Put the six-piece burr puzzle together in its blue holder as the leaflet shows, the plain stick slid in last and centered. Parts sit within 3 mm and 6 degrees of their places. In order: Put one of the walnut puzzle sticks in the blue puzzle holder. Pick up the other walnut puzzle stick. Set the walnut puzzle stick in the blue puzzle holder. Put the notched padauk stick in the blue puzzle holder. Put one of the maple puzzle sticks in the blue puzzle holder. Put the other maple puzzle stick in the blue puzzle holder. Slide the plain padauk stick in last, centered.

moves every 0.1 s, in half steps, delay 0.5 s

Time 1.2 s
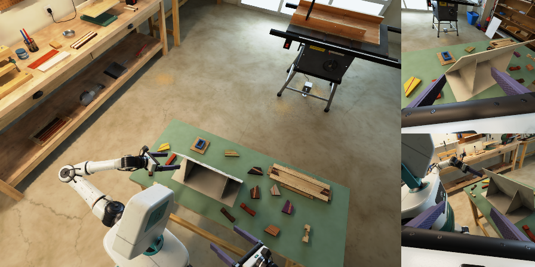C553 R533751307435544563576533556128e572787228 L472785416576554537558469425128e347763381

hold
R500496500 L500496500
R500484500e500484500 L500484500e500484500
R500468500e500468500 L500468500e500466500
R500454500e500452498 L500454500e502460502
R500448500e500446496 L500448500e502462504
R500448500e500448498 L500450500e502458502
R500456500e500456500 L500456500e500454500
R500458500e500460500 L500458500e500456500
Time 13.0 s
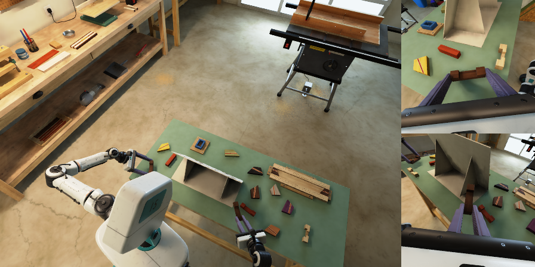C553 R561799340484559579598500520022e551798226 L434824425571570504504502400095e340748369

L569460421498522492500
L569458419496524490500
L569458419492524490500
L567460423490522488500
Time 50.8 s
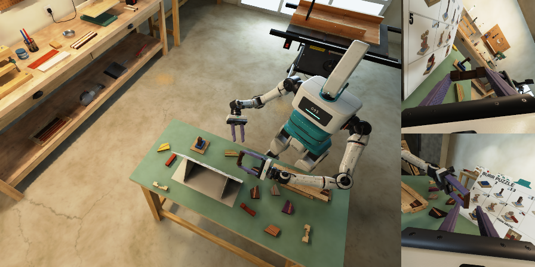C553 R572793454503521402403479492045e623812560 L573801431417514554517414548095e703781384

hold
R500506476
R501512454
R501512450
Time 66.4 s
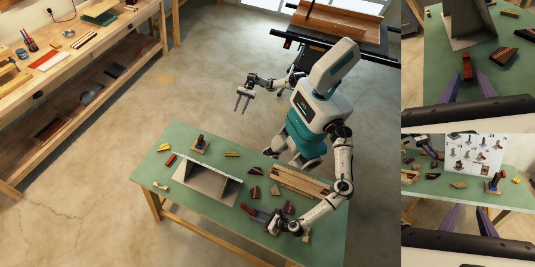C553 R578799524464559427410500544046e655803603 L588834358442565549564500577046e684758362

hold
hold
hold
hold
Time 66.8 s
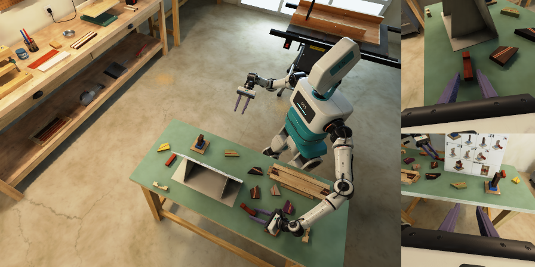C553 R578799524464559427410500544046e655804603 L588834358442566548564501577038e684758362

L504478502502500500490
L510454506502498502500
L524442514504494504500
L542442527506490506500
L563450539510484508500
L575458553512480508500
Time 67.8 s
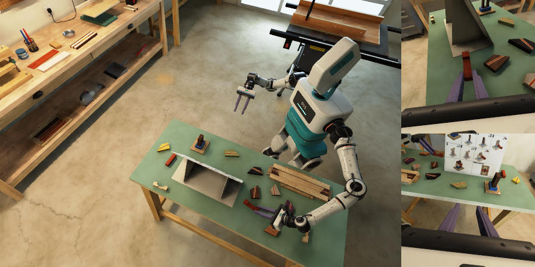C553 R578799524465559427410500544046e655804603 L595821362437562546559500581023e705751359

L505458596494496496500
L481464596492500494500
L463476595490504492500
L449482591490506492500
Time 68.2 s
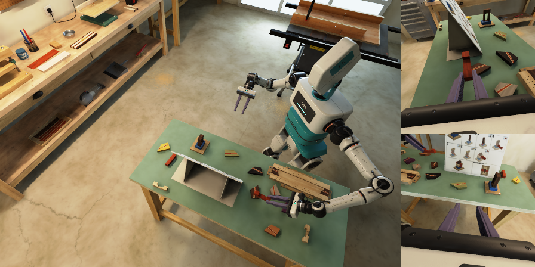C553 R578799524465559427410500544046e655804603 L610813376426556539545498589023e730746364

L439490585490506492500
L433496581490506494500
L429502579490504494500
L427508577492502494500
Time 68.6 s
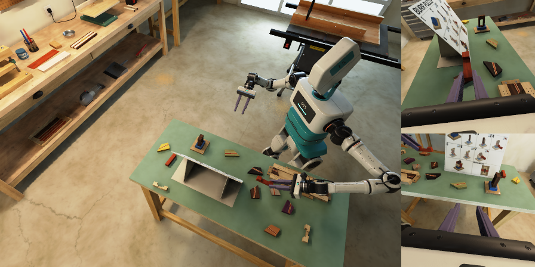C553 R578799524464559427410500544046e655804603 L610804396427560534543502590023e729743364

L425512577e374534514
L425518575498500498500
L425520573498498500500
L423524573500494500500
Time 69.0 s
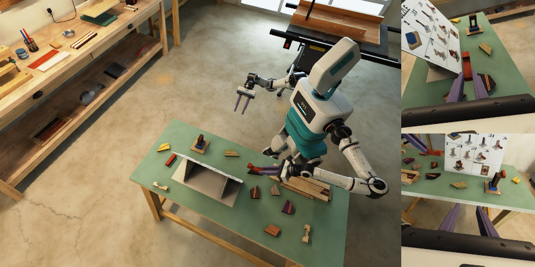C553 R578799524464559427410500544046e655804603 L597803415432566532548506587023e705752359

L423528571502492500500
L423530569504490502500
L421530567506488502500e419532563
L419532567508488502500e425530569
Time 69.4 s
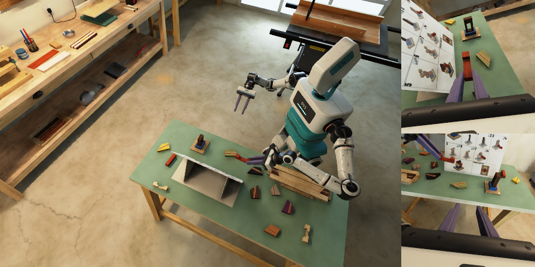C553 R578799524464559427410500544046e655803603 L580806432435569530549508587023e679760364

L419534565508486504500e433532573
L423538561508486504500
L433534549506490504500
L445530537504494502500
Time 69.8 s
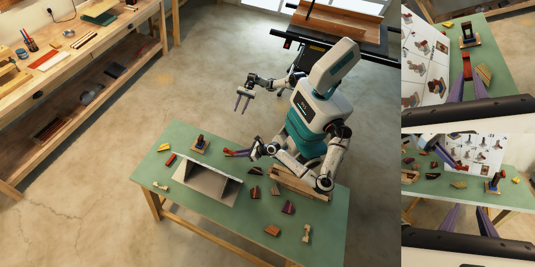C553 R578799524464559427410500544046e655803603 L563811448433569527543506590023e658767377

L458526523504496502500
L468522514
L482514504
hold
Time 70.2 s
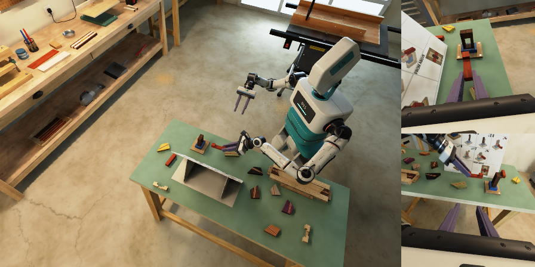C553 R578799524464559427410500544046e655803603 L545819462429566525534501594023e645774393

hold
hold
L490502506
L482504510498500498500
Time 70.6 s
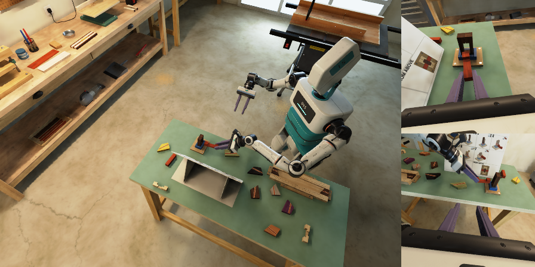C553 R578799524464559427410500544046e655803603 L537823468428565524532500595023e641776401

L484502510
L490500504500498500500
L498500504
L500500504500502500500
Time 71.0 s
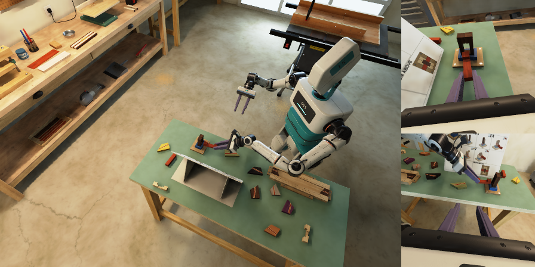C553 R578799524464559427410500544046e655803603 L536824467428565524532500595023e641776401

L496500496500514500500
L488500488500524500500
L484500492500520500500
L482498500500510500500
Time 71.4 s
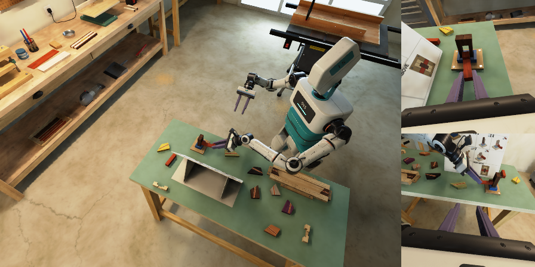C553 R578799524464559427410500544046e655803603 L533824469428566523531500595023e639776404

hold
L496500500
hold
hold
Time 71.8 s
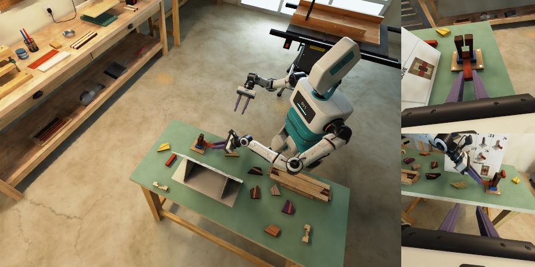C553 R578799524464559427410500544046e655803603 L532824468431566531542500591023e638773403

L484500506500500502500
L468500512502500502500
L460500519
L460500519
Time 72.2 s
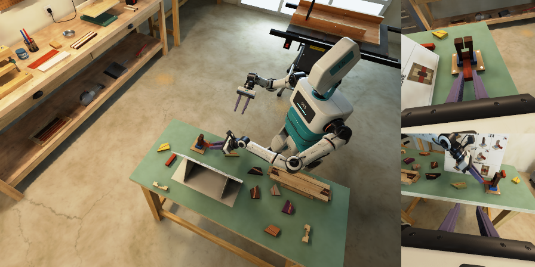C553 R578799524464559427410500544046e655803603 L530824468432566533544500590023e638773404

L468500514
L476500510
hold
L496500502
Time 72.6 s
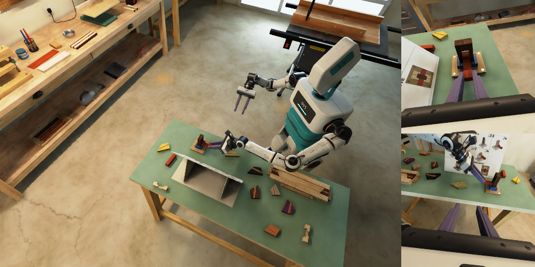C553 R578799524464559427410500544046e655803603 L525824470432565534544500590023e635772410

hold
hold
L500502500500500500523
hold
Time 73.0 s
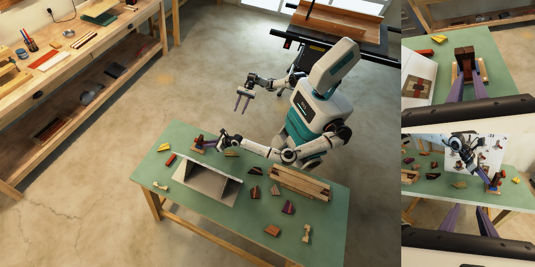C553 R578799524464559427410500544046e655803603 L519825473432565534544500590023e632771418

hold
hold
hold
hold
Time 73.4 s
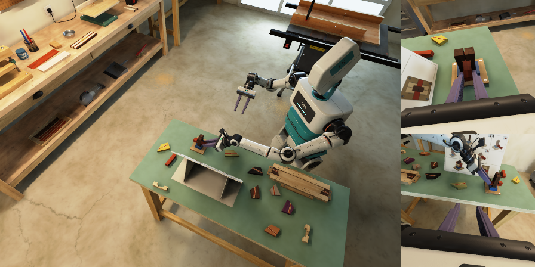C553 R578799524464559427410500544046e655803603 L519825473432565534544500590023e632771418

hold
hold
L516484490
L534470479498500500500
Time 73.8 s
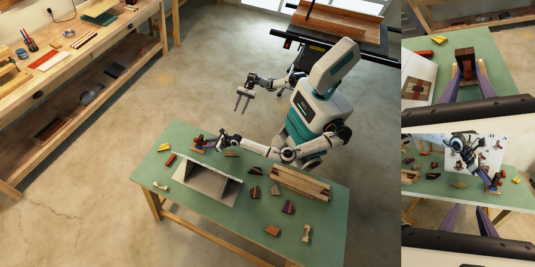C553 R578799524464559427410500544046e655803603 L519825473432565534544500590046e632771418

L544464469494500500500
L551462463490498498500
L559464447484496496500e525468430
L567468433478494494500e527462432
L573472423474492494500
L577476417472492492500
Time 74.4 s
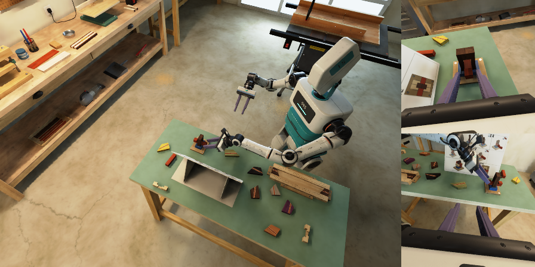C553 R578799524464559427410500544046e655804603 L524821470432565533544501590046e635770408

L577480415472492490500
L577482415472490488500
L579486415476490488500
L579486415478490488500
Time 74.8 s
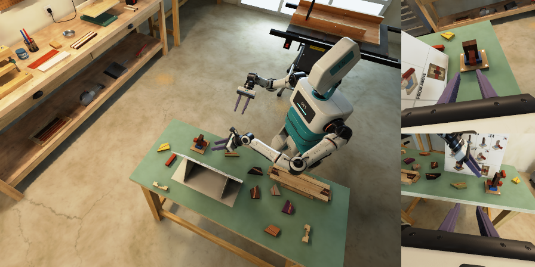C553 R578799524465559427410500544046e655803603 L537813458432570521541512591046e641763393

L579488413482490486500e543468457
L579488415484490484500
L581490417486490486500
L581492417490490486500
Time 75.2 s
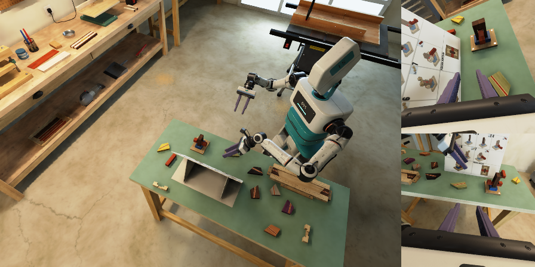C553 R578799524465559427410500544046e655803603 L554809440435576501536528589046e649757381

L581494417492492486500
L581496417494492486500
L581498419498492486500
L581498421502494488500
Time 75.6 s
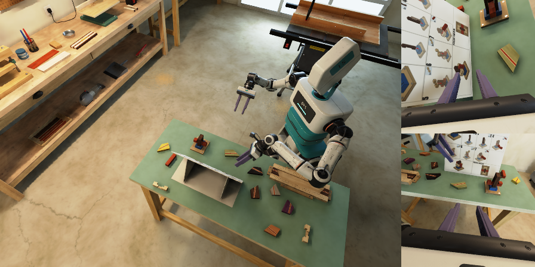C553 R578799524465559427410500544046e655803603 L571806421443581487532537587046e661752372

L579500421504494490500
L579504423506494490500
L579504423508496492500
L579506423510498494500
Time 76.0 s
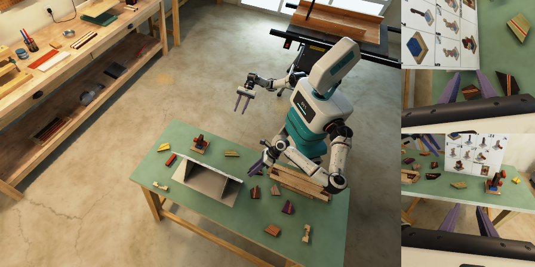C553 R578799524465559427410500544046e655803603 L589805403451585479530539587046e678749363

L579508425512500496500
L575508427512500498500
L575510427514500500500e606492524
L575512427516502502540e598496530
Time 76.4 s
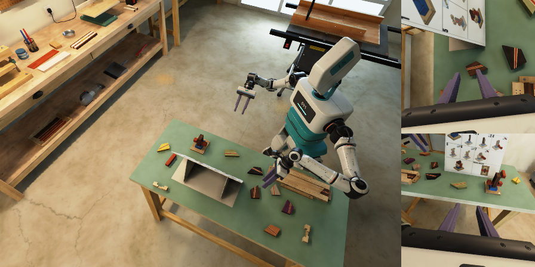C553 R578799524465559427410500544046e655803603 L606805386458589481529533590046e702748359

L575514427516504506540e591500537
L573514427518506508540
L573516429518506510540
L573518429518506512540
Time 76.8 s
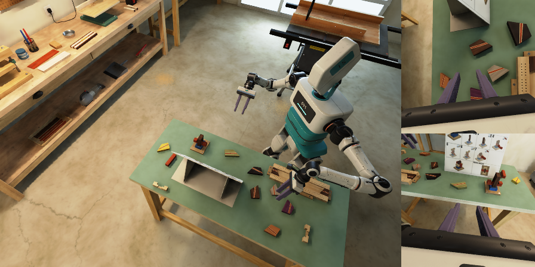C553 R578799524465559427410500544046e655804603 L623807370460591489530524592046e727745363

Re500500500 L571518429518508514536e534516523
L569518429516510518500e524524518
L569522431516510520500e508528508
L567524433516510522500
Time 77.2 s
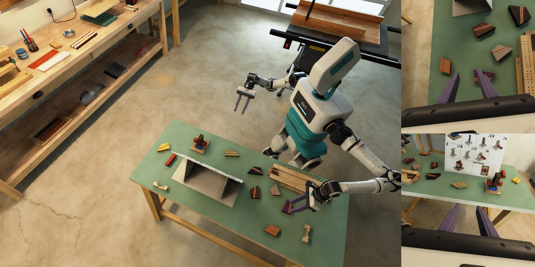C553 R578799524464559427410500544046e655804603 L640810354456590503532513594071e744745371

L557532437514510522500
L543540447512508520500
L518536468508504514500
L498530488502502508500
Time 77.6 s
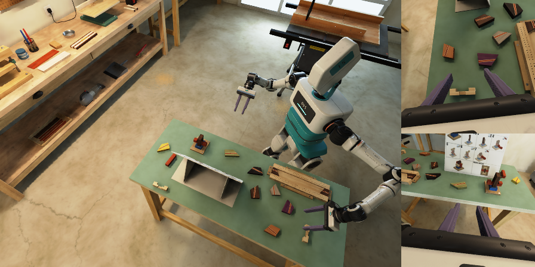C553 R578799524465559427410500544046e655803603 L656814338446582518537504593111e749750374

L494518498
hold
hold
hold
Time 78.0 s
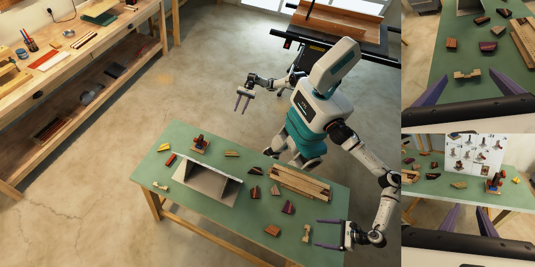C553 R578799524464559427410500544046e656803603 L666821326435570531542500591118e742754370

L492520506502498500500
L482538512
L478536512500498500500
L480528510
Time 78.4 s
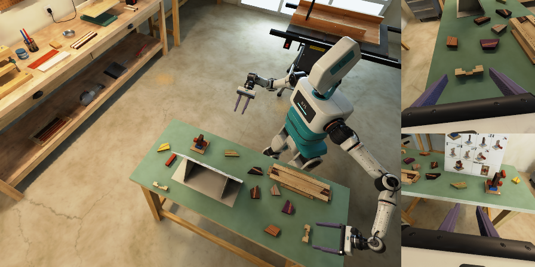C553 R578799524464559427410500544046e656803603 L666824325434568531543500590118e741755369

L480524510
L480522508
L488512506
hold
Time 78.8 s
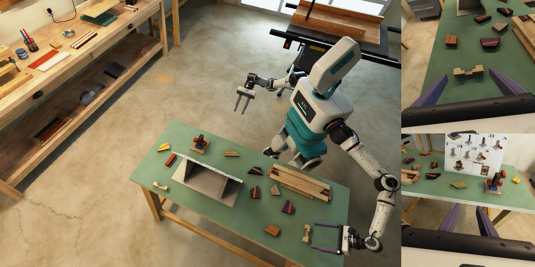C553 R578799524464559427410500544046e656803603 L663829327433568531542500591118e739756369

hold
hold
L500502500500500498470
hold
